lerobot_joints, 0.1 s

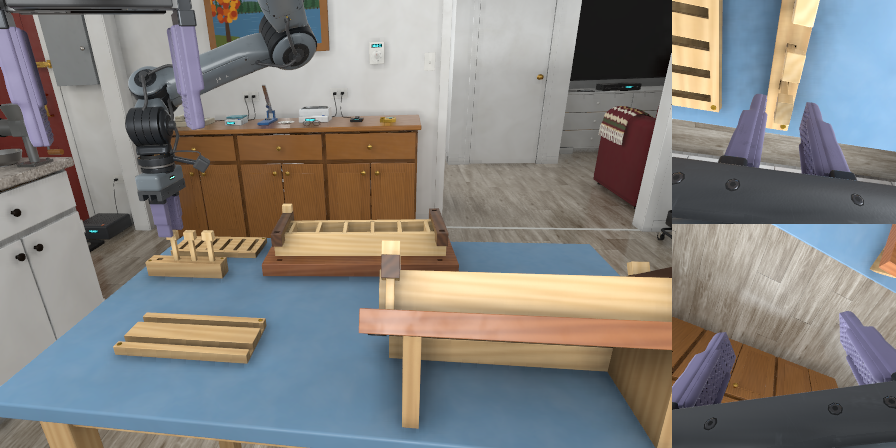R joints 124 -7 -122 117 -44 16 -149, 317 47 1227, 0 0 -100, 0 100 0, 94. L joints -44 29 -89 100 71 -43 -100, -207 98 948, 0 0 -100, 81 -59 0, 32. Torso joints 765. Base. Camera 680 42 1263, -83 41 -37, 46 89 -5
{"right_j1.pos": 123.6, "right_j2.pos": -7.3, "right_j3.pos": -121.9, "right_j4.pos": 116.5, "right_j5.pos": -44.1, "right_j6.pos": 15.6, "right_j7.pos": -149.5, "right_grip.pos": 100, "left_j1.pos": -43.6, "left_j2.pos": 28.6, "left_j3.pos": -89.5, "left_j4.pos": 100.3, "left_j5.pos": 70.9, "left_j6.pos": -43.5, "left_j7.pos": -100.3, "left_grip.pos": 34, "t1.pos": 765.1, "forward.pos": 0.0, "left.pos": 0.0, "turn_left.pos": 0.0}

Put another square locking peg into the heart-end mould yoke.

{"right_j1.pos": 123.6, "right_j2.pos": -7.3, "right_j3.pos": -121.9, "right_j4.pos": 116.5, "right_j5.pos": -44.1, "right_j6.pos": 15.6, "right_j7.pos": -149.5, "right_grip.pos": 100, "left_j1.pos": -43.2, "left_j2.pos": 28.2, "left_j3.pos": -89.0, "left_j4.pos": 98.6, "left_j5.pos": 69.0, "left_j6.pos": -43.5, "left_j7.pos": -98.4, "left_grip.pos": 0, "t1.pos": 765.2, "forward.pos": -0.1, "left.pos": 0.0, "turn_left.pos": 0.0}
